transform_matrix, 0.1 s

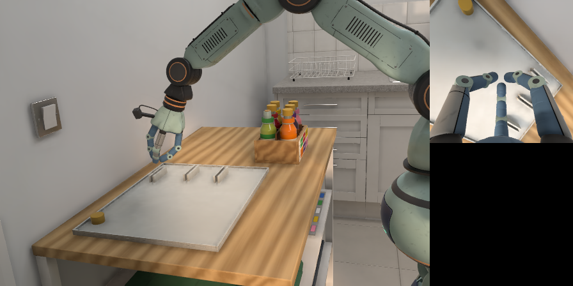R 677 39 128, 38 8 -92, 19 -98 -1, 13, tips 0 -15 145, 12 7 144, -11 7 144. Base. Camera 127 1021 478, 34 -90 -28, -94 -34 -8
matrix: 0.904 0.189 0.385 0.677 0.171 -0.982 0.081 0.039 0.393 -0.007 -0.920 0.128; gripper: 0.013; thumb: 0.000 -0.015 0.145; index: 0.012 0.007 0.144; middle: -0.011 0.007 0.144
base: 0.000 0.000 0.000

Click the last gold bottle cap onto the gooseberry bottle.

matrix: 0.894 0.155 0.421 0.709 0.129 -0.988 0.090 0.080 0.430 -0.026 -0.903 0.116; gripper: 0.024; thumb: 0.000 -0.020 0.147; index: 0.018 0.010 0.147; middle: -0.017 0.010 0.147
